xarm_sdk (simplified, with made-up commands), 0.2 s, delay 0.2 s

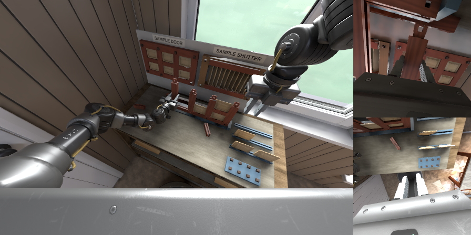R 378 -260 390, 0 0 -100, -29 -96 0, 22. L 711 13 148, 90 -42 -9, 42 91 0, 39. Base. Head 0 54. Camera 123 0 708, 58 0 -81, 0 -100 0
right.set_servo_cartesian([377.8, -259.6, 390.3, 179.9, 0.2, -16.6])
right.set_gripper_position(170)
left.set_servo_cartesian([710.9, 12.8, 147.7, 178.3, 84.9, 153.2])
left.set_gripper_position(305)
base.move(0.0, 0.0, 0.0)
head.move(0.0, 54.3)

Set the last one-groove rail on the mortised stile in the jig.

right.set_servo_cartesian([378.0, -259.6, 390.2, 179.9, 0.2, -16.6])
left.set_servo_cartesian([711.2, 12.6, 138.2, 178.1, 84.9, 153.0])
left.set_gripper_position(230)
head.move(0.1, 54.3)
